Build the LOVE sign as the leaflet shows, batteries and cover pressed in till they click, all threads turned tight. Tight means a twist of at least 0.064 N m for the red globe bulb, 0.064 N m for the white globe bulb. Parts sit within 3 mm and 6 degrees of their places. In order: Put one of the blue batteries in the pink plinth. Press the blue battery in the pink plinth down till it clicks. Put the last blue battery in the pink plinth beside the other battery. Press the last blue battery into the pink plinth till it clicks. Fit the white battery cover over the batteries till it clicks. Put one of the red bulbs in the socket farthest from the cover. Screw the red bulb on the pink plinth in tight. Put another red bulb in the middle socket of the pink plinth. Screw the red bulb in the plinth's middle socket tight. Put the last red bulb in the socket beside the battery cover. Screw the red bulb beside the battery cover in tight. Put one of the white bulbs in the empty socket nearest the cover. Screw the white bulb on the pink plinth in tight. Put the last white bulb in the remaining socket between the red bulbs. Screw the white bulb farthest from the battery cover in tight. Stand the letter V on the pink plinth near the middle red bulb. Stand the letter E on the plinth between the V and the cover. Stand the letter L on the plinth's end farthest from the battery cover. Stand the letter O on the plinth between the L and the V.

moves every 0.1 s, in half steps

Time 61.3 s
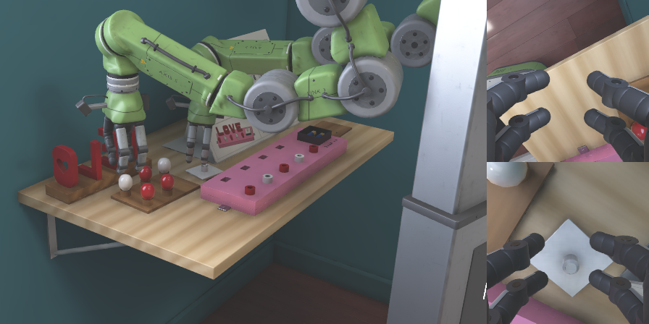C523 R479667650490600500501500600036t518474647i518526647m482526647r482474647e556588624 L448637566500600500454500589030t518523647i518477647m482477647r482523647e519595544

hold
hold
R504500501
hold
hold
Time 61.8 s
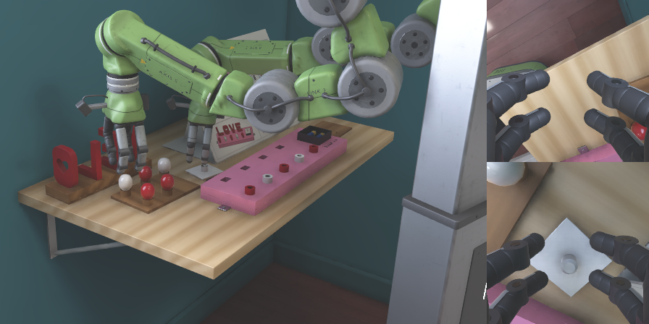C523 R479667651490600500501500600036t518474647i518526647m482526647r482474647e556588624 L448637566500600500454500589030t518523647i518477647m482477647r482523647e519595544

R503516499
R503532499
R503532499
R503522499
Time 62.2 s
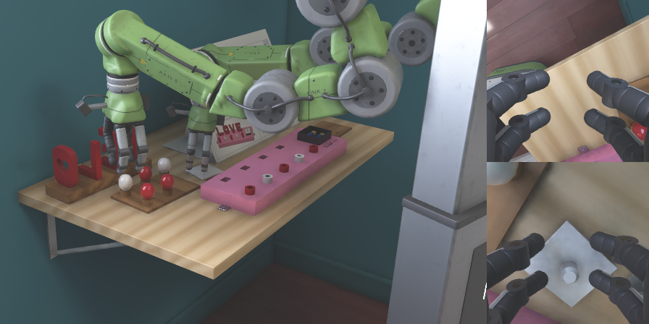C523 R479672650490600500501500600036t518474647i518526647m482526647r482474647e555589625 L448637566500600500454500589030t518523647i518477647m482477647r482523647e519595544

R502510501
hold
hold
hold
R503500499t500506500i500495500m500495500r500506500
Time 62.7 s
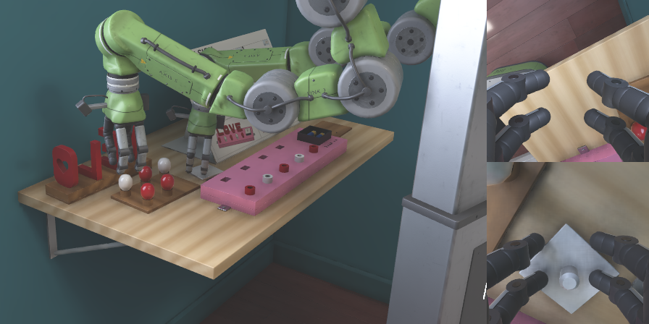C523 R479674651490600500501500600036t518474647i518526647m482526647r482474647e554589625 L448637566500600500454500589030t518523647i518477647m482477647r482523647e519595544

hold
Rt500506500i500495500m500495500r500506500
Rt500506500i500495500m500495500r500506500
Rt500506500i500495500m500495500r500506500
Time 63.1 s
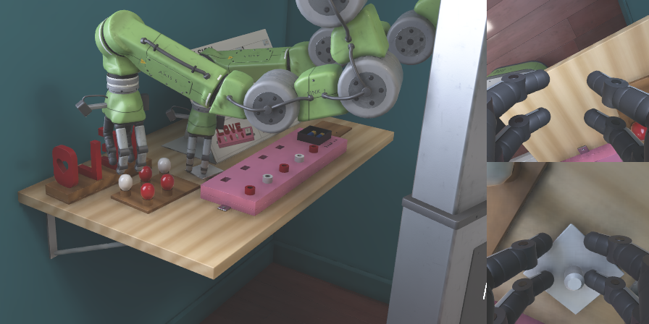C523 R479674650490600500501500600023t518481647i518520647m482521647r482480647e554589625 L448637566500600500454500589030t518523647i518477647m482477647r482523647e519595544

Rt500506500i500495500m500499500r500506500
R504498499t500506500i500495500r500506500
Rt500506500i500495500r500506500
Rt500506500i500495500r500506500
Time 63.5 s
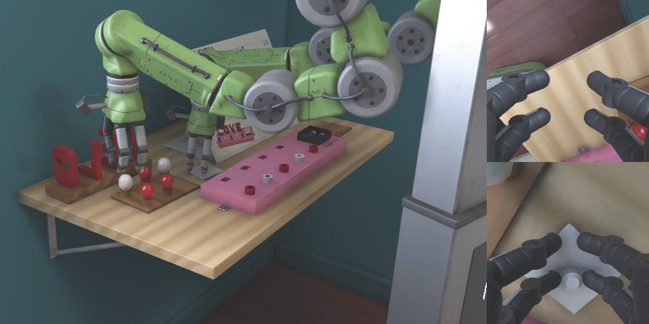C523 R479674650490600500501500600010t518489647i518515647m482520647r482487647e555589625 L448637566500600500454500589030t518523647i518477647m482477647r482523647e519595544

Rt500506500i500495500r500506500
Rt500505500i500495500r500507500
Ri500495500r500501499
R502490501i500495500
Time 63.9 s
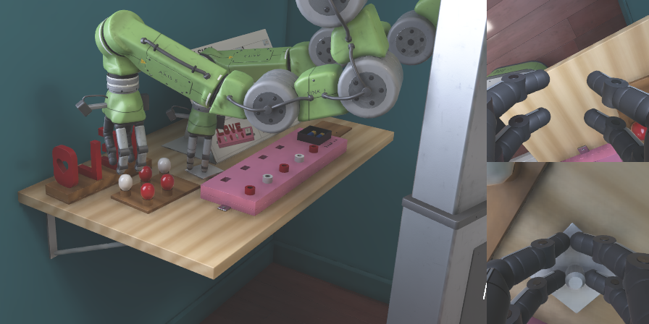C523 R479674650490600500501500600000t518495647i518509647m482522647r482491648e555589625 L448637566500600500454500589030t518523647i518477647m482477647r482523647e519595544

R502472501t500502499i500498499m500497499r500505498
R514454507500512500500t500508496i500491495m500488496r500514495
R536442517498534499500t500509495i500489494m500486495r500516494
R563442532495560496500t500504498i500495498m500493498r500508497
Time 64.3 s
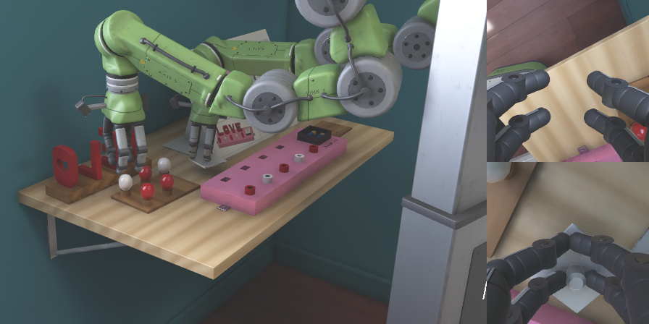C523 R482666652490600501512500599000t518496646i518508646m482521647r482493647e559589624 L448637566500600500454500589030t518523647i518477647m482477647r482523647e519595544

R584454546494582494500
R594468554494596494500t500503499
R597478555494600494500i500496498m500493498
R597484555494600492500
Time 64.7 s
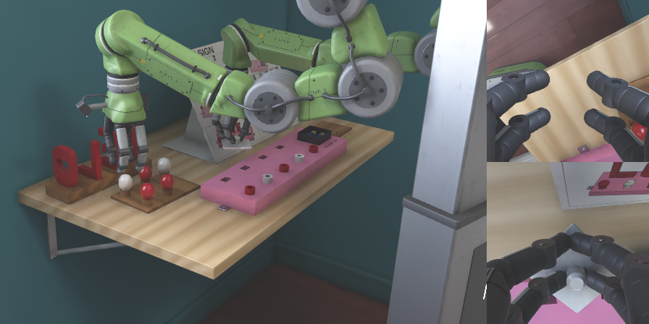C523 R501658663494600501571504570000t518496646i518508646m482522647r482492647e573593625 L448637566500600500454500589030t518523647i518477647m482477647r482523647e519595544

R597488555496600492500t500503498
R597490557498602493500
R599492557501602492500
R599494556501600492500t500502499
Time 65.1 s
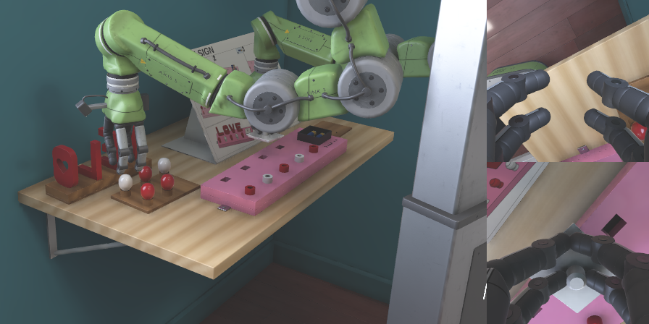C523 R521655675499600502600501503000t518496646i518508646m482522647r482492647e583596627 L448637566500600500454500589030t518523647i518477647m482477647r482523647e519595544

R599496556502600494500
R599496556505602493500
R597498555505602493500
R594498554505598493500
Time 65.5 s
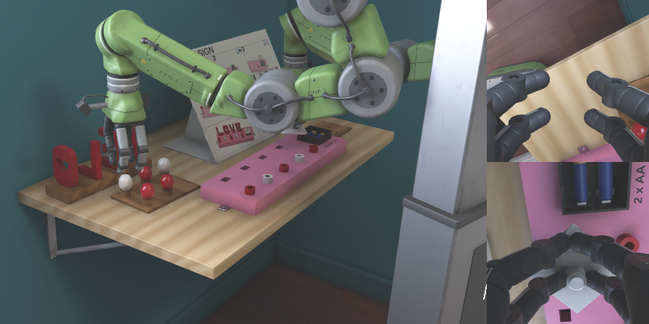C523 R543655686504600502575498434000t518496646i518508646m482522647r482492647e592599628 L448637566500600500454500589030t518523647i518477647m482477647r482523647e519595544

R588500552506590494500i500497498
R576504543506576496500
R557510530506556496500i500497499
R534508518505534498500
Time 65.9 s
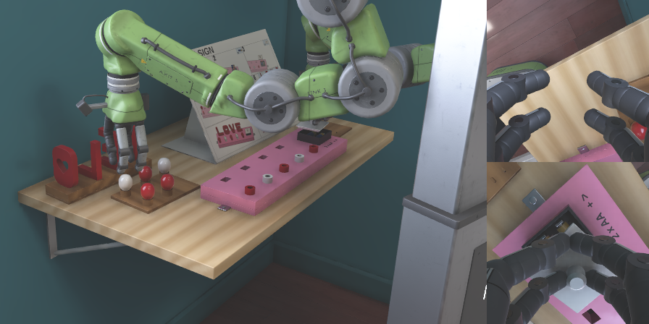C523 R559656696508600502527500404000t518496646i518509646m482522647r482492647e596601630 L448637566500600500454500589030t518523647i518477647m482477647r482523647e519595544

R514502507503514499500
R504500499
hold
hold
R501498498500500500500
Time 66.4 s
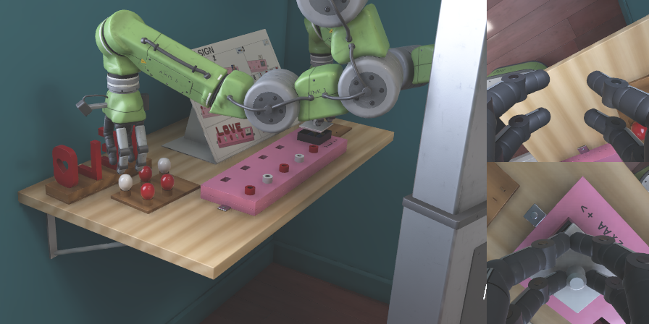C523 R560656697509600502521500402000t518496646i518509646m482522647r482492647e597602631 L448637566500600500454500589030t518523647i518477647m482477647r482523647e519595544

R500500500
R499510504497502501500
R498520506497502503500
R499522504
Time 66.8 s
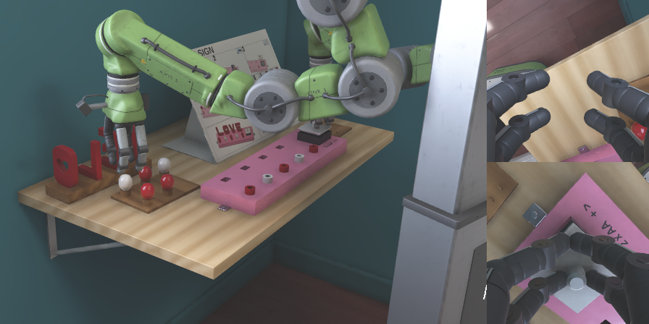C523 R560659697508600501520499402000t518496646i518509646m482522647r482492647e596602632 L448637566500600500454500589030t518523647i518477647m482477647r482523647e519595544

R500516500
R503508499
hold
hold
Ri500496498
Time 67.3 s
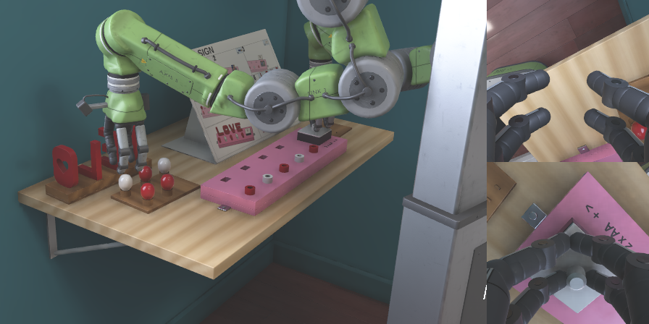C523 R560661698508600501520499402000t518496646i518509646m482522647r482493647e596603632 L448637566500600500454500589030t518523647i518477647m482477647r482523647e519595544

Rt500503499
hold
R501504498i500496499
R501510498
R501516498
R501522498498500499500
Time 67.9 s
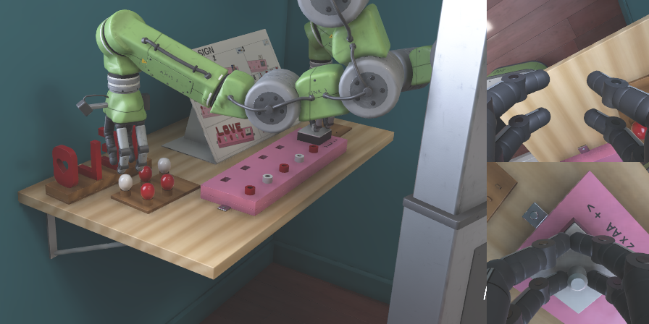C523 R560661698507600501520500402000t518496646i518509646m482523646r482493646e596604632 L448636565500600501454499589030t518523647i518477647m482477647r482523647e519595544

R501528498r500506498
R501534496
R501534496
R502534494i500496498
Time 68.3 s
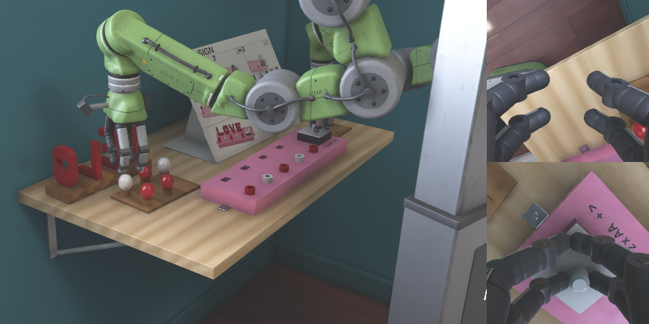C523 R560662698506600501521499402000t518496646i518509646m482524645r482494645e596604633 L448636565500600501454499589030t518523647i518477647m482477647r482523647e519595544

hold
R500534494t500502499
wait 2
R500526494t500500499i500498499m500491500r500503500
R500518494t500492500i500505500m500494501r500495501
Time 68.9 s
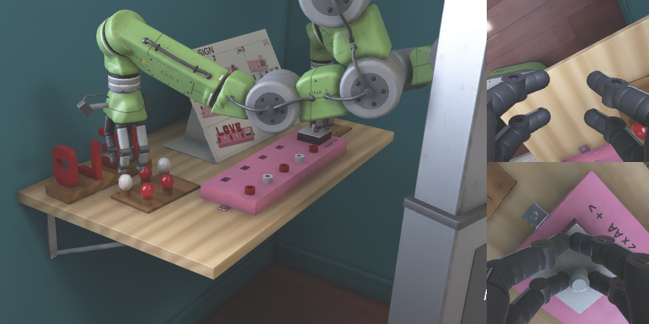C523 R560662698506600500521499402000t518495646i518508646m482524645r482494645e596604633 L448636565500600501454499589030t518523647i518477647m482477647r482523647e519595544

R500510494t500484500i500513500m500498501r500486501
R499502496t500482500i500515501m500500501r500483501
Rr500483502
R501502498t500495500m500501501r500485501
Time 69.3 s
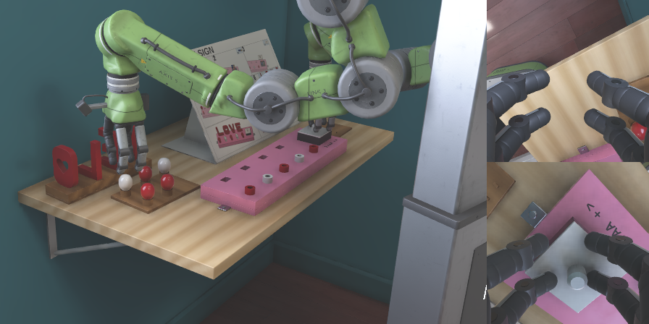C523 R559662698507600500521498402030t518477646i518522647m482523646r482481645e596604633 L448637566500600500454500589030t518523647i518477647m482477647r482523647e519595544

Rm500500501r500488501
Ri500501500r500490502
R503500499i500499500m500501501r500493502 L504500501500496500500t500499500i500501500m500501500r500499500
R503484499m500501501 L506506515500482500500t500494499i500508498m500508498r500492498
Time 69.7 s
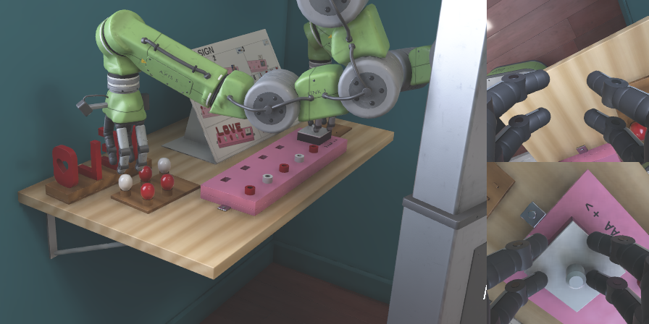C523 R560661697508600500520499402031t518476646i518523647m482523647r482472647e596604632 L448637566500600500452500588029t518522647i518477647m482477647r482523647e519595544

R506466500501502498500i500499500r500497502 L511510529500464500500t500498500i500502500m500502500r500498500
R525448500502512501500r500503500 L515516548500442500500e500514513
R551438501501524503500r500506499 L520522564500422500500
R577438499501536504500r500506499 L525526574500408500500t500501500
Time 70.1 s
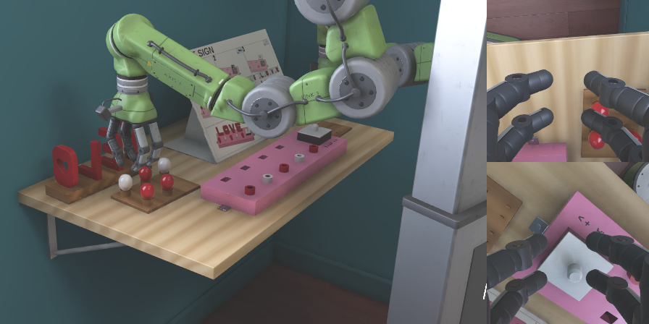C523 R567650698506600501508500400030t518477646i518523647m482524647r482474647e599600631 L451641578500600500417500555025t518520647i518480647m482480647r482520647e519599547

R596446499502544505500m500499499 L528528579500402500500
R603452502502548505500 L527528581500400500500e495526526
R603456502501550504500 L525530581502398501500
R599462502499548504500 L525532581502398501500
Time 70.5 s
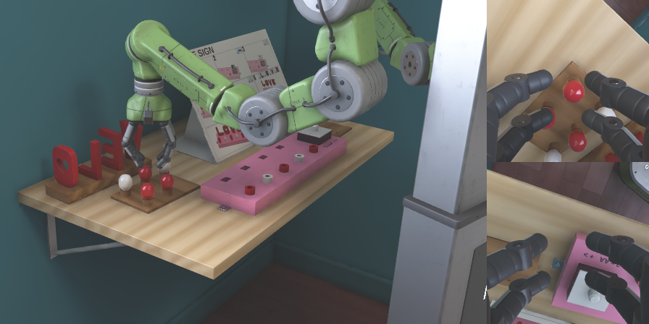C523 R588640698502600501473501404030t518477646i518523647m482523646r482477647e607598626 L457648596500600500401500484025t518521647i518480647m482479647r482521647e518606553

R589470501499544504500 L525532581502398501500
R570484501499534502500 L523532576500404500500
R549496498499524502500 L521532569500414500500
R528500499500512500500 L516530552502432501500
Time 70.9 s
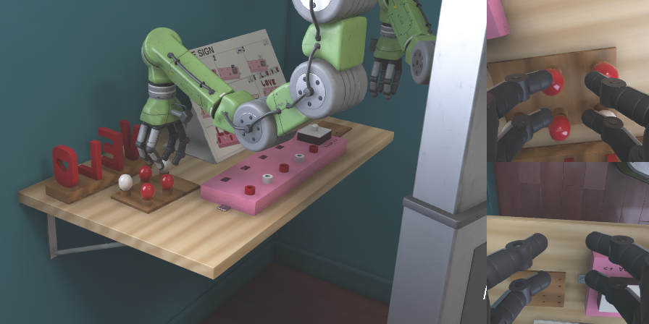C523 R601637698499600500453500412030t518477646i518523647m482523646r482477647e612597625 L462654610500600499428499430025t518521647i518479647m482479647r482521647e516612560

L512524534502452501500
L507514515502476501500
L503504503502492501500
hold
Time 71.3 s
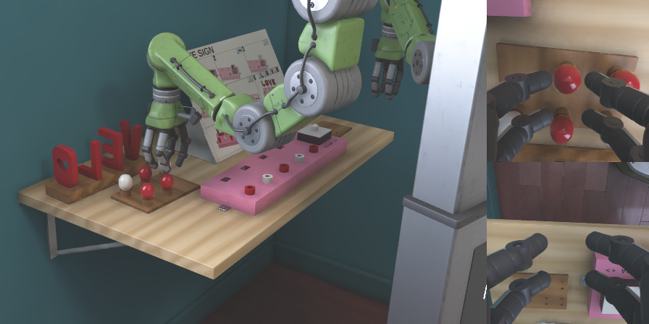C523 R602637698500600500452500412030t518477646i518523647m482523646r482477647e612597625 L463658615500600500446500416025t518521647i518479647m482479647r482521647e516614562

hold
R501498498
hold
L501508498t500497499i500504499m500504499r500496499
L501522498t500491497i500513496m500513496r500487496
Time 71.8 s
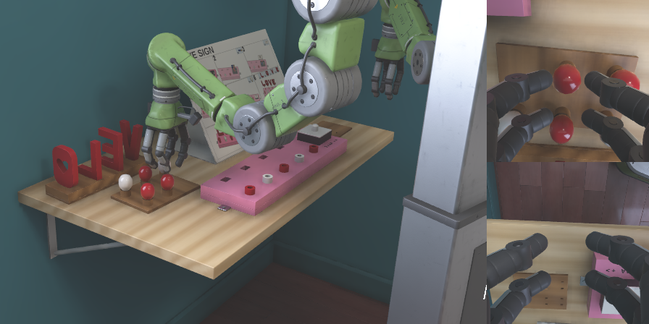C523 R602637698500600500452500412030t518477646i518523647m482523646r482477647e612597625 L463658615500600500446500416024t518520646i518480647m482480647r482520647e516614562

L501534498t500497499i500506498m500506498r500494498
L501542498t500502501i500498501m500498501r500502501
L501540498t500504502
L503528499
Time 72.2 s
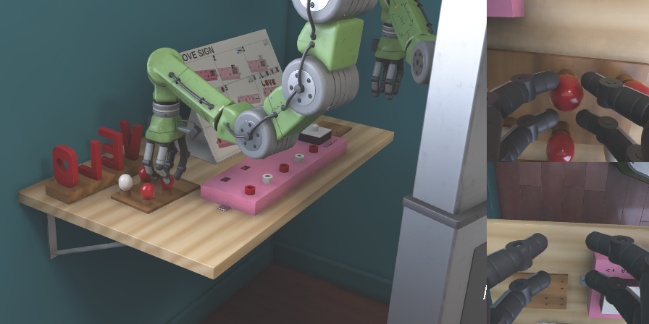C523 R602637698500600500452500412030t518477646i518523647m482523646r482477647e612597625 L463667615500600500446500416019t518518646i518483646m482483646r482517646e517616562

L503516499
hold
hold
hold
Lt500495500i500505500m500505500r500495500
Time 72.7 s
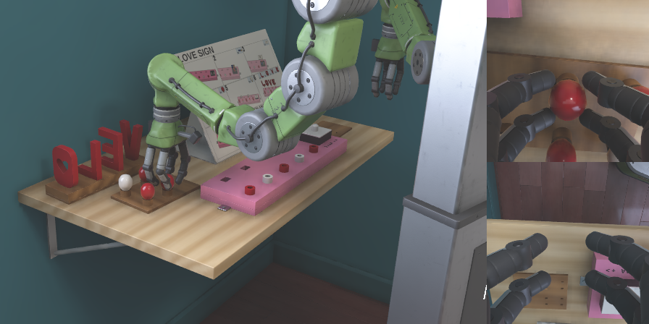C523 R602637698500600500452500412030t518477646i518523647m482523646r482477647e612597625 L463669616500600500446500416021t518519647i518482647m482482647r482518647e517617561

hold
Lt500495500i500505500m500505500r500495500
Lt500495500i500505500m500505500r500495500
Lt500495500i500505500m500505500r500495500
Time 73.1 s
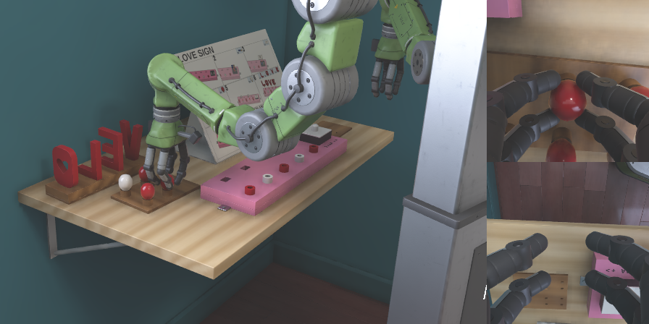C523 R602637698500600500452500412030t518477646i518523647m482523646r482477647e612597625 L463669616500600500446500416011t518513647i518486647m482486647r482513647e517617561

Lt500500499i500501500m500500499r500498500
Lt500497498i500506497m500506497r500495497
Lt500493497i500511495m500511495r500490495
L501492498
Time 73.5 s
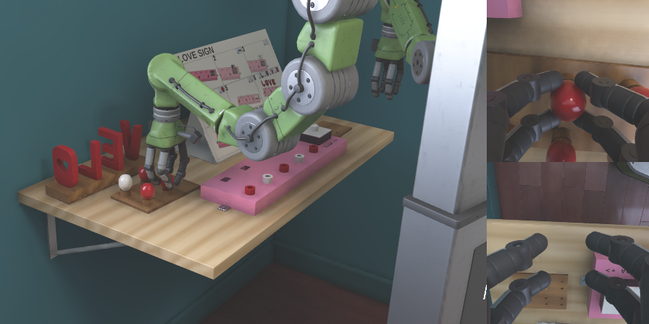C523 R602637698500600500452500412030t518477646i518523647m482523646r482477647e612597625 L463669615500600500446500416008t519512646i518488646m482488646r482512646e517617561

L501480498i500509496
L508468496500490500500
L523460495500472500500
L541460491500450500500
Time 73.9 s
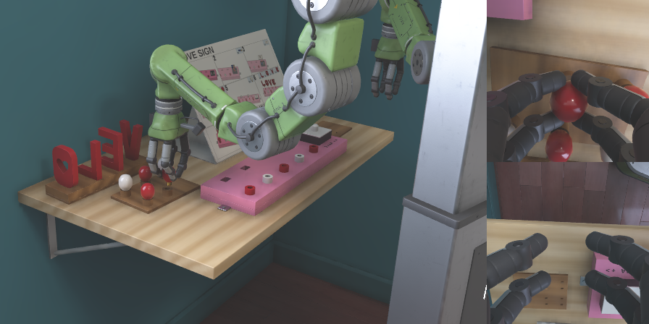C523 R602637698500600500452500412030t518477646i518523647m482523646r482477647e612597625 L465663615500600500454500411003t519510646i518490645m482490645r482511646e518616561

L561468487500426500500
L573474485500412500500
L577478486500406500500
L579482487501402498500
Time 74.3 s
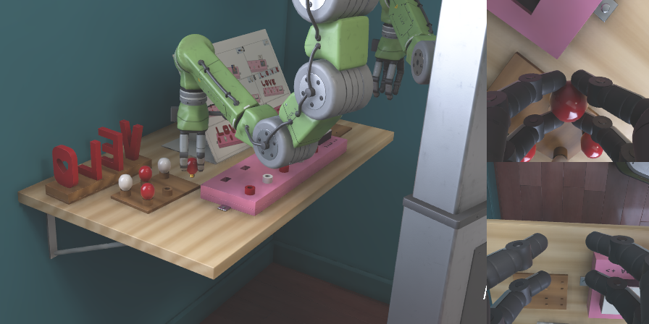C523 R602637698500600500452500412030t518477646i518523647m482523646r482477647e612597625 L480657612499600500514500401003t519510646i518490645m482490645r482511646e526619555

L579486485501402498500
L579486485501402498500
L579488485499402497500
L577490486499406497500
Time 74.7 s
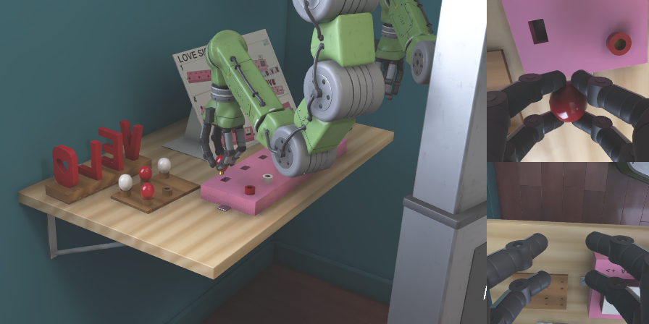C523 R602637698500600500452500412030t518477646i518523647m482523646r482477647e612597625 L497654609499600500576501436003t519510646i518490645m482490645r482511646e534619548

L572494487500412500500
L559500489500426500500e521492471
L541506491501446498500e512500479
L525506494501466498500e506504487
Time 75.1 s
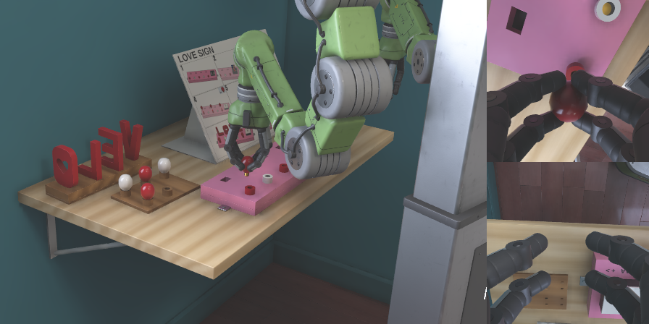C523 R602637698500600500452500412030t518477646i518523647m482523646r482477647e612596625 L509653607499600500598501481003t519510646i518490645m482490645r482511646e539618541

L510504495
L503500497501496498500
hold
hold
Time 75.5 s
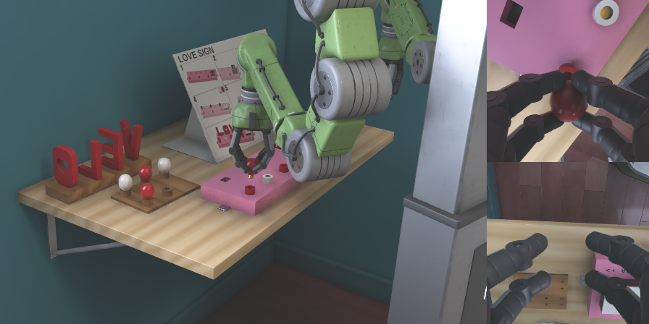C523 R602637698500600500452500412030t518477646i518523647m482523646r482477647e612597625 L511654607500600500600500492003t519510646i518490645m482490645r482511646e539619540

L498514499
L498528499
L501528498
L501522498
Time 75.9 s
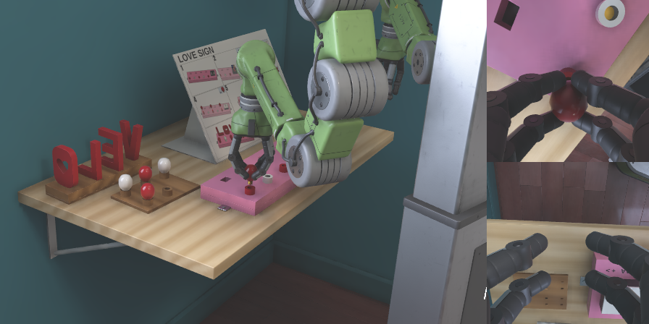C523 R602637698500600500452500412030t518477646i518523647m482523646r482477647e612597625 L511658607500600500600500492003t519510646i518490645m482490645r482511646e539622540

L501518498
L501514498500508500500e500518500
L503508499500550500500e501508498
L503504499500592500500e501498496
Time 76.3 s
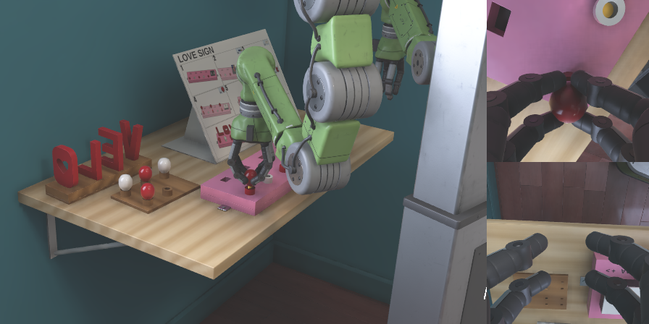C523 R602637698500600500452500412030t518477646i518523647m482523646r482477647e612597625 L511661607500600500597500477003t519509646i518490645m482490645r482510645e539625540

L501504498500612500500
L501504498500618500500
L501504498500620500500
L501504498500618500500
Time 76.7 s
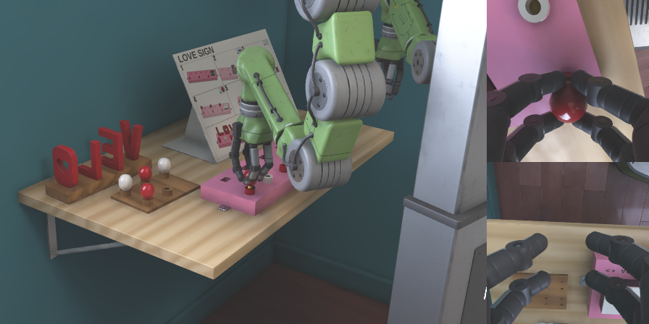C523 R602637698500600500452500412030t518477646i518523647m482523646r482477647e612597625 L511661607500600500547500412003t519509646i518490645m482491645r482511645e539623540

L501504498500618500500
L501504498500618500500
L501504498500620500500
L501504498500618500500
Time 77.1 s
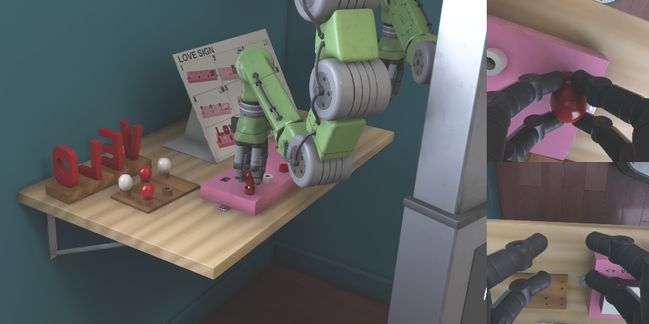C523 R602637698500600500452500412030t518477646i518523647m482523646r482477647e612597625 L511661607500600500462500408003t519509646i518490645m482491645r482511645e540620539

L501504498500618500500
L501504498500618500500
L501504498500618500500
L501504498500620500500
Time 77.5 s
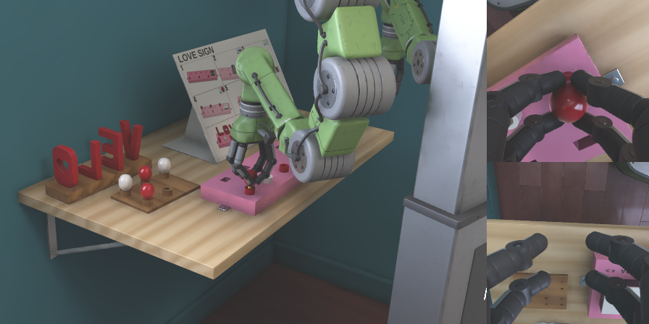C523 R602637698500600500452500412030t518477646i518523647m482523646r482477647e612597625 L511661607500600500405500470003t519509646i518490645m482491645r482511645e540617538

L501504498500618500500
L501504498500618500500
L501504498499618502500
L501504498500618500500
